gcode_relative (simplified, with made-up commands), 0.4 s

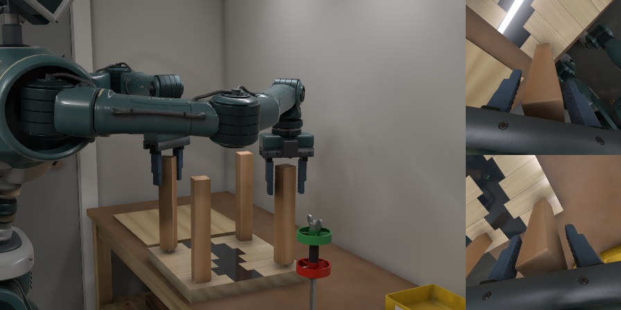R 556 -164 206, 0 0 -100, 95 -31 0, 58. L 360 42 207, 0 1 -100, -89 -46 0, 58. Base. Camera -153 -1319 549, 44 88 -20, 89 -45 0

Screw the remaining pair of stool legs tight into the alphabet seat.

T1 G91 G1 X0.0 Y0.0 Z0.0 A0.0 B0.0 C-10.4 S29.9
T2 G91 G1 X0.0 Y0.0 Z0.0 A-0.1 B0.0 C-10.6 S29.9
